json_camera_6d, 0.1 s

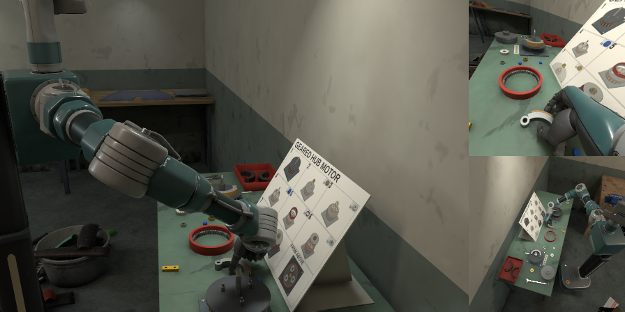R 4 266 992, -39 81 43, 37 -29 88, 15, tips 15 25 124, 15 68 125, 7 43 73, -10 40 66, -21 39 59. Base. Camera 585, 1 -95 -32
{"arm": {"position": [0.004, 0.266, 0.992], "rotation": [-0.840, -0.509, 0.187, 0.372, -0.291, 0.882], "gripper": 0.015, "thumb": [0.015, 0.025, 0.124], "index": [0.015, 0.068, 0.125], "middle": [0.007, 0.043, 0.073], "ring": [-0.010, 0.040, 0.066], "little": [-0.021, 0.039, 0.059]}, "base": [0.000, 0.000, 0.000]}

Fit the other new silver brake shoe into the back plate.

{"arm": {"position": [0.004, 0.266, 0.992], "rotation": [-0.840, -0.509, 0.187, 0.372, -0.291, 0.881], "gripper": 0.011, "thumb": [0.015, 0.029, 0.124], "index": [0.015, 0.065, 0.125], "middle": [0.007, 0.043, 0.074], "ring": [-0.010, 0.040, 0.066], "little": [-0.021, 0.039, 0.059]}, "base": [0.000, 0.000, 0.000]}
